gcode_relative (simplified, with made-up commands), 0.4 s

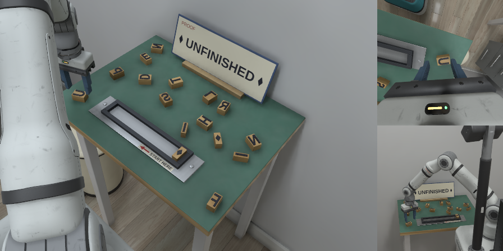R 398 481 59, 0 0 -100, -39 92 0, 54. Camera 36 -217 745, 52 41 -75, 66 -75 5

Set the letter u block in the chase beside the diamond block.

G91 G1 X-1.2 Y9.7 Z-9.0 A-0.1 B-0.1 C3.1 S53.8
